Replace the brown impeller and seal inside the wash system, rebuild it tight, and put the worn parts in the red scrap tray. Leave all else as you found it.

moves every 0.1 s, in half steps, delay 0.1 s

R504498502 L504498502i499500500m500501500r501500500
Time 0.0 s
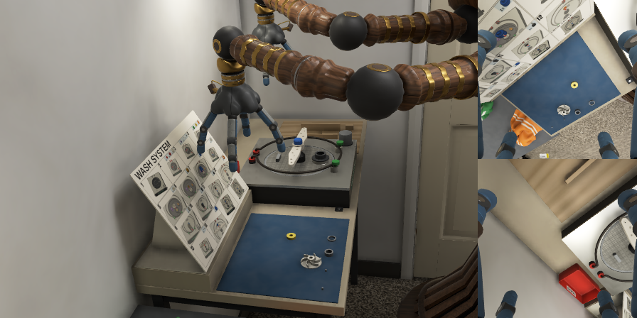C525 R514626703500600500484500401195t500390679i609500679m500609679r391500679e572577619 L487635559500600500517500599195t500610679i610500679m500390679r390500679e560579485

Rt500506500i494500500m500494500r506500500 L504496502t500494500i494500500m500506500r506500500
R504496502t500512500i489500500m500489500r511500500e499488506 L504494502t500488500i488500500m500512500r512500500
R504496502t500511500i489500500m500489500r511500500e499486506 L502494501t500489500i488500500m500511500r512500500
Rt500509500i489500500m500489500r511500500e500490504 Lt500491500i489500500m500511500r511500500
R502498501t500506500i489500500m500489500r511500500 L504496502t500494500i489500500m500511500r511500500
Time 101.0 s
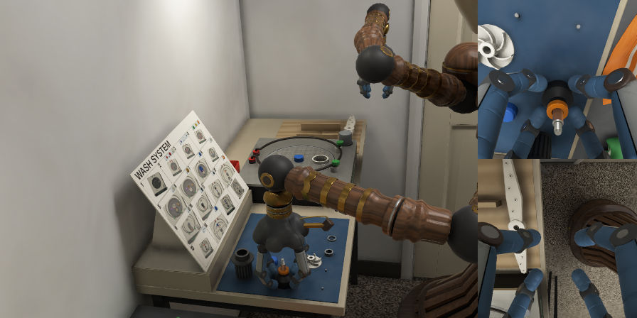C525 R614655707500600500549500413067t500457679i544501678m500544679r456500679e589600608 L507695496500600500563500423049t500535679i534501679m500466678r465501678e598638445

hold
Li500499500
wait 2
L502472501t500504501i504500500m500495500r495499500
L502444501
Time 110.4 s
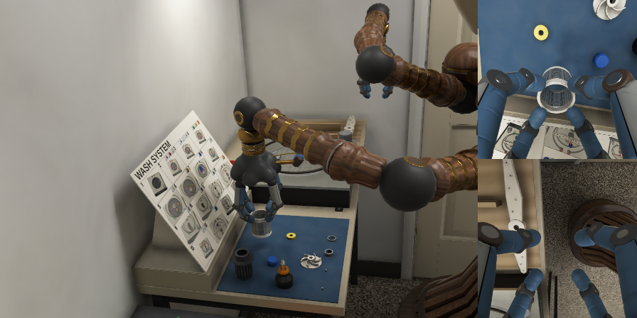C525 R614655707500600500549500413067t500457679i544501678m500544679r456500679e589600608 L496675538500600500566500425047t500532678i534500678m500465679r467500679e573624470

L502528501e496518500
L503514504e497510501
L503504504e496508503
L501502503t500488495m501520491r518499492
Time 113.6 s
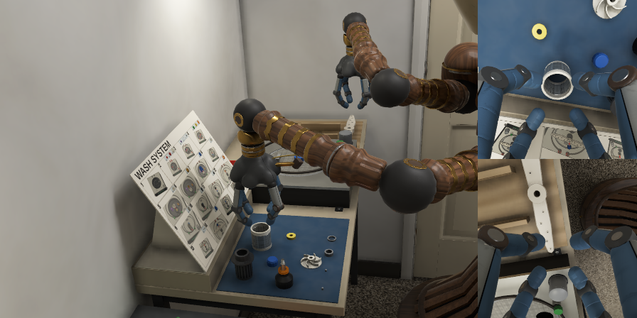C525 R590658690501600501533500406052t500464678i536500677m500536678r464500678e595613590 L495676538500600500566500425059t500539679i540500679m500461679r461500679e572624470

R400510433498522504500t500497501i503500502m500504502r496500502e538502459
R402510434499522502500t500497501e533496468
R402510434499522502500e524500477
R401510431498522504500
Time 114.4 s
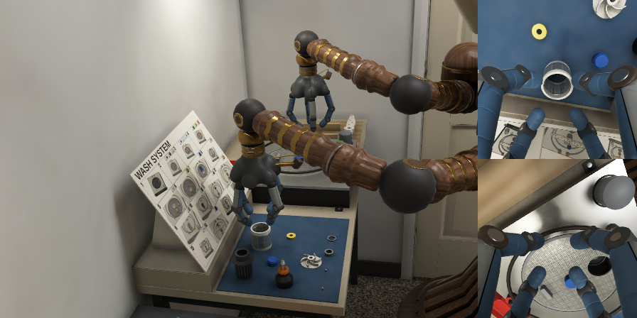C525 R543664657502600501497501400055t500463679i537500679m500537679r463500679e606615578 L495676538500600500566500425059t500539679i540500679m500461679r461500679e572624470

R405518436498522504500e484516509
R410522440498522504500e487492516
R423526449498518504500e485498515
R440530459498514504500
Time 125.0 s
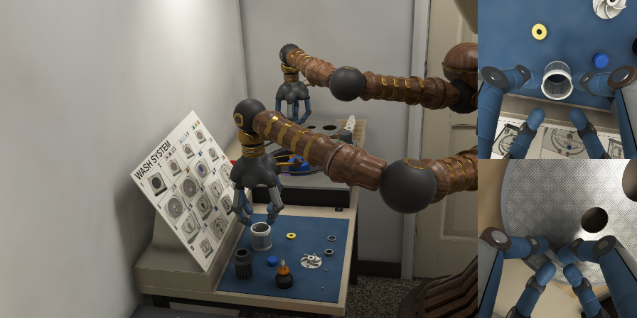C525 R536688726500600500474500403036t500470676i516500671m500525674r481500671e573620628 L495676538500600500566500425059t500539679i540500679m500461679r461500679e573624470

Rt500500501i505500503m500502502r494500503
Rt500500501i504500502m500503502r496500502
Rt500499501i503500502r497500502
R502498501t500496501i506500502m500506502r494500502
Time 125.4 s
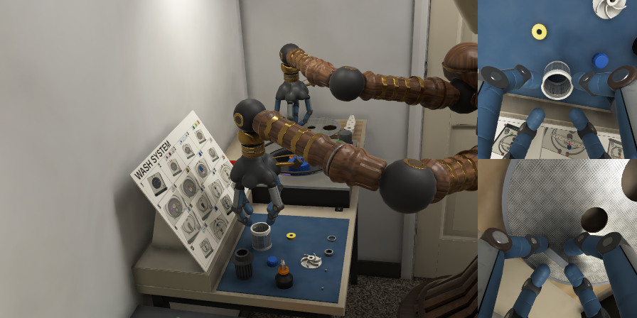C525 R536688726500600500474500403040t500469678i526500677m500528677r471500677e573620628 L495676538500600500566500425059t500539679i540500679m500461679r461500679e573624470

R502496501t500494501i511500502m500509502r492500502
hold
hold
hold
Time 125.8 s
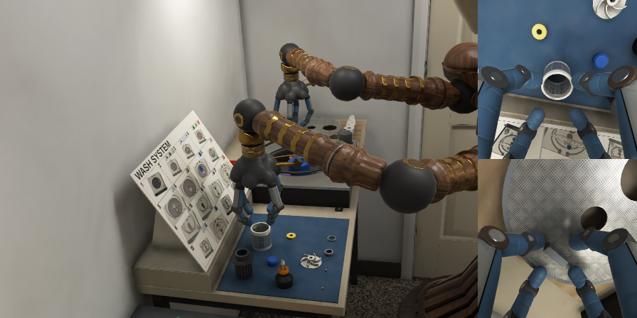C525 R536687726500600500474500403053t500464679i534500679m500536679r464500679e573619628 L495676538500600500566500425059t500539679i540500679m500461679r461500679e573624470

R504498502
R503496504
hold
R502496501
hold
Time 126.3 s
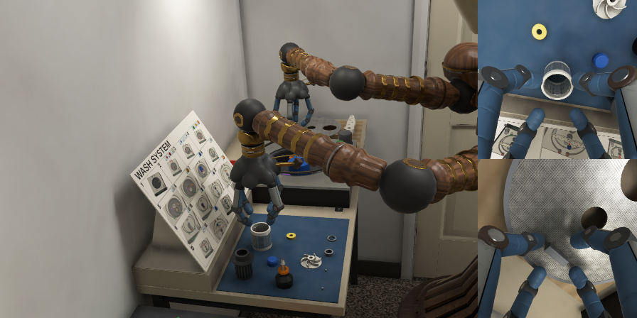C525 R536687726500600500474500403055t500463679i537500679m500538679r463500679e573619629 L495676538500600500566500425059t500539679i540500679m500461679r461500679e573624470

hold
hold
R504474502 L507478513500510500500t500495500i495500500m500505500r505500500
R506446501 L513460530500522500500
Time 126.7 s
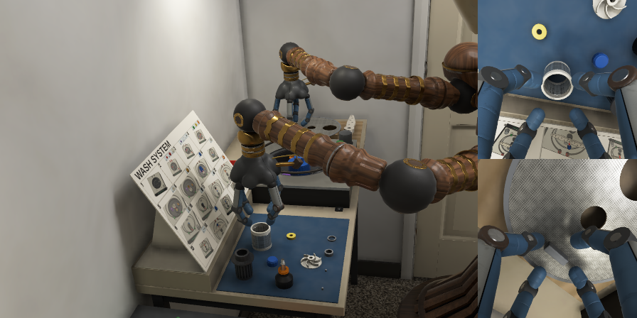C525 R536686726500600500474500403055t500463679i537500679m500538679r463500679e573619629 L496676538500600500566500425059t500539679i540500679m500461679r461500679e573624470

R514418499 L524458556500534500500t500495500i495500500m500505500r506500500
R527404496 L534466580500542500500t500496500i495500500m500504500r505500500e475488539
R547396493 L540476599500548500500t500497499i496500499m500503499r504500498e469488549
R566400488 L543484607500552500500t500493497i490500496m500510496r510500496e464496555
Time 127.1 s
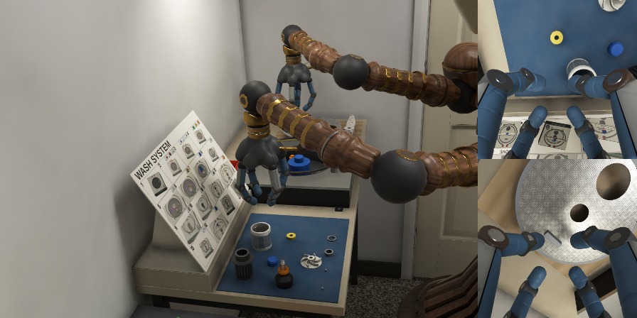C525 R539670725500600500474500403055t500463679i537500679m500538679r463500679e576611628 L500668549500600500547500412048t500533679i535500679m500466679r467500679e570621475

R586412480 L544490612500554500500t500499499i498500499m500502499r502500499e461502561
R601426477 L544494612500554500500t500496499i494500498m500507498r507500498e461504565
R611444475e524478468 L546498613500552500500t500493497i490500495m500510495r511500495e470480568
R615456476e509506471 L546498613500552500500t500490496i486500494m500514494r514500494e476472571
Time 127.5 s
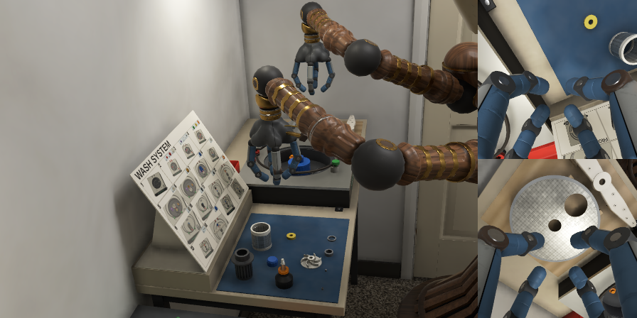C525 R556651721499600500474500403055t500463679i537500679m500538679r463500679e583599622 L509666573500600499508499400038t500529677i529500677m500472677r473500677e562620487

R613464475e511504472 L544498612500552500500t500505502i506500503m500493503r492500503e471488575
R608470476 L544500612503554499500t500509504e466506580
R591478478 L544500612503554499500e467512582
R569484485 L545502610502552501500i505500502e471512589
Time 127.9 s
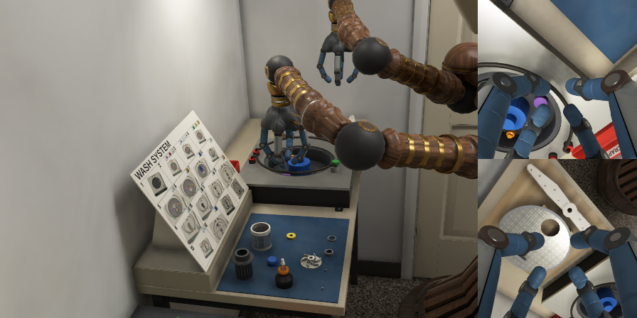C525 R580642716498600501474500403055t500463679i537500679m500538679r463500679e588596615 L518666598500600499467499406036t500529677i527500677m500473677r474500677e556616503

R538492493 L543506607500550500500e475514589
R514498499 L541510601500548500500e479516586
L534516589502542501500e483518575
L530522571502536501500e488518561
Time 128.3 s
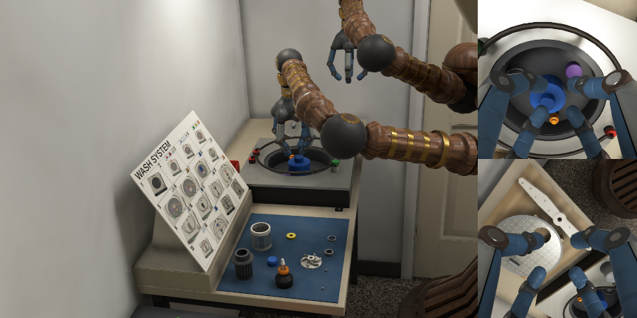C525 R589640714500600500474500403055t500463679i537500679m500538679r463500679e590594613 L528668624500600499431499428043t500532679i531500678m500469678r469500678e550618523

L522526548502524501500
L514526528502512501500
L506516510
hold
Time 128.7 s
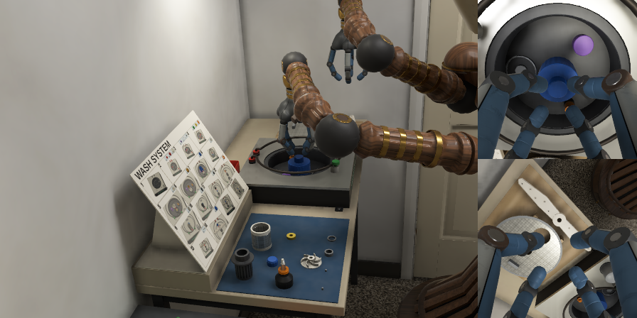C525 R589640714500600500474500403055t500463679i537500679m500538679r463500679e590594613 L532674633500600499420499440043t500532679i531500678m500469678r469500678e548621533

L503500499
hold
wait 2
R501500498 L501498498
hold
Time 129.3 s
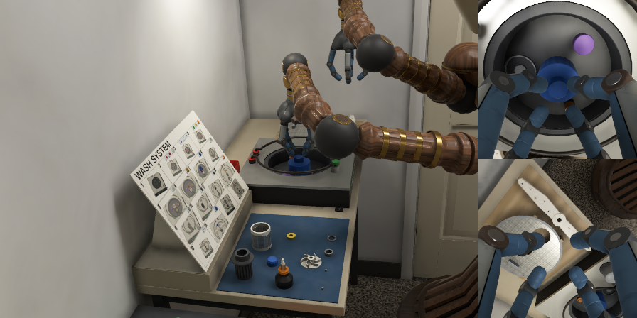C525 R589640714500600500474500403055t500463679i537500679m500538679r463500679e590594613 L532674633500600500420500440043t500532679i531500678m500469678r469500678e548622533

hold
R503498499
L503500499
L503500499500502500500
L503508499
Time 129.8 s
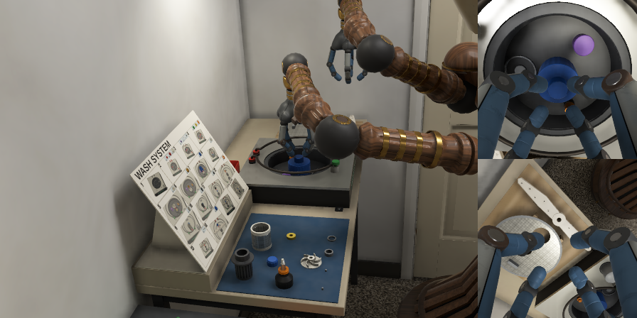C525 R589640713500600500474500403055t500463679i537500679m500538679r463500679e590594613 L532674633500600500420500440043t500532679i531500678m500469678r469500678e548622532

L503522499
L501530498
L501528498
L503518499e498508499
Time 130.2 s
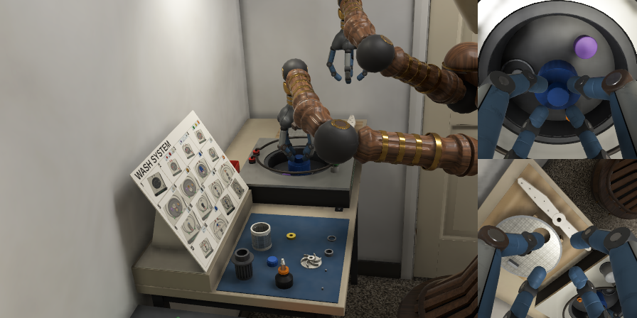C525 R589640713500600500474500403055t500463679i537500679m500538679r463500679e590594613 L532679633500600500420500440043t500532679i531500678m500469678r469500678e548625532

hold
hold
hold
hold
L500498500500498500500t500495500i496500500m500504500r504500500
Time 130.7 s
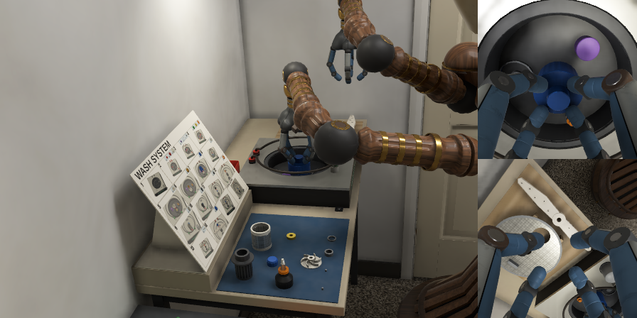C525 R589640713500600500474500403055t500463679i537500679m500538679r463500679e590594613 L532681633500600500420500440043t500532679i531500678m500469678r469500678e547625531

hold
L502498501500496500500t500495500i496500500
L502498501500494500500t500495500i495500500m500504500r504500500
L501498498500492500500t500495500m500504500r504500500
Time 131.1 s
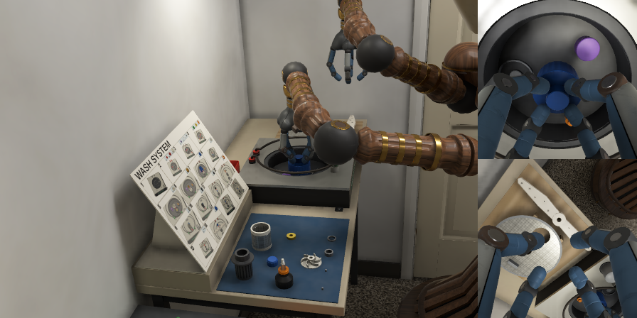C525 R589640713500600500474500403055t500463679i537500679m500538679r463500679e590594613 L531681633500600500421500438035t500526679i527500679m500472678r472500678e547625532

L501500498500490500500t500495500i495500500
L503500499500480500500t500501500i495500500m500504500r504500500
L502498501500464500500i499500500m500499500r504500500
L502498501500438500500t500494497i494499496m499506497r506501497e503490499
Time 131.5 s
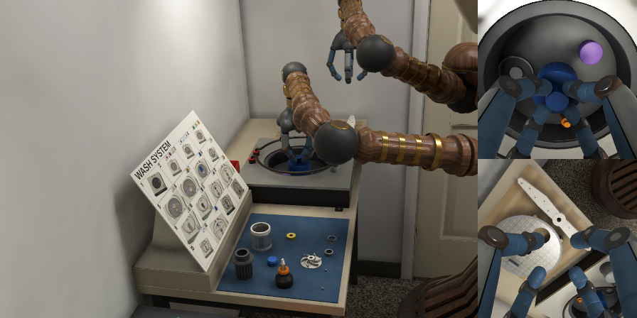C525 R589640713500600500474500403055t500463679i537500679m500538679r463500679e590594613 L531681633500600500430500429029t500524679i524501679m501475679r475499679e547625532

L502498501500416500500t500485493i482499489m499518490r517501490e505480498
L503498499500406500500t500478488i470498481m499528483r528502482
L504496500500404500500t500478488i469495481m497530482r529503482e504480500
L504494500500402500500i469492481m493529482r526507483
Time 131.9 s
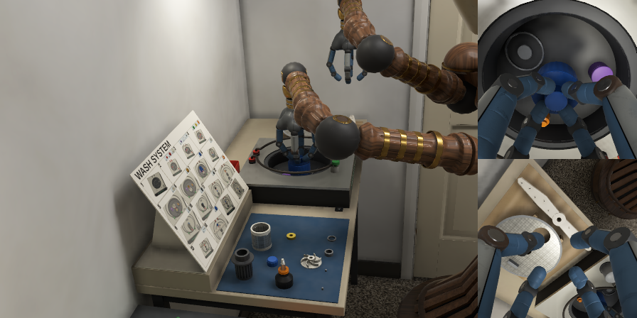C525 R589640713500600500474500403055t500463679i537500679m500538679r463500679e590594613 L531681633500600499486500401025t500521678i523506678m506477677r480494677e548622531

L506494501502402501500i469490481m491529482r525509484e506478501
L504494502502402501500m491529482
L502496501500402500500m494529482e508476502
L502496501500404500500
